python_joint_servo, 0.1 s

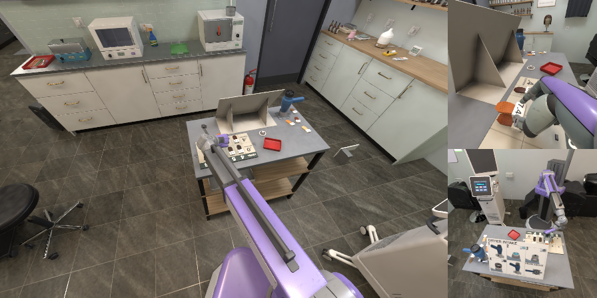R joints -46 80 184 -51 -61 133, 681 457 74, 51 36 -78, 57 -82 -1, 6, tips 15 29 122, 15 69 123, 7 32 70, -8 29 64, -17 31 56. Torso joints 663. Base. Head 20 50. Camera 28 199 818, 60 22 -77, 34 -94 0
arm.servo_j([-0.799, 1.390, 0.184, -0.895, -1.069, 2.327])
arm.gripper.move(0.006)
arm.move_thumb(0.015, 0.029, 0.122)
arm.move_index(0.015, 0.069, 0.123)
arm.move_middle(0.007, 0.032, 0.070)
arm.move_ring(-0.008, 0.029, 0.064)
arm.move_little(-0.017, 0.031, 0.056)
torso.move(0.663)
base.move(0.000, 0.000, 0.000)
head.move(0.348, 0.872)

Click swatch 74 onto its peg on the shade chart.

arm.servo_j([-0.867, 1.375, 0.198, -0.908, -1.102, 2.376])
arm.gripper.move(0.000)
arm.move_thumb(0.021, 0.069, 0.100)
arm.move_index(0.023, 0.027, 0.105)
arm.move_ring(-0.008, 0.028, 0.063)
arm.move_little(-0.016, 0.030, 0.057)
